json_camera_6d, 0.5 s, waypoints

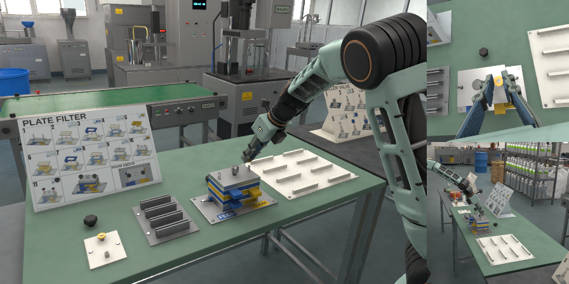R 120 44 989, -35 60 72, 80 -20 56, 20. Base. Camera 577, 2 -92 -39
{"arm": {"position": [0.120, 0.044, 0.989], "rotation": [-0.483, -0.771, 0.416, 0.805, -0.203, 0.558], "gripper": 0.020}, "base": [0.000, 0.000, 0.000]}

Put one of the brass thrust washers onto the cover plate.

{"arm": {"position": [0.122, 0.053, 0.994], "rotation": [-0.485, -0.768, 0.418, 0.806, -0.207, 0.554], "gripper": 0.015}, "base": [0.000, 0.000, 0.000]}
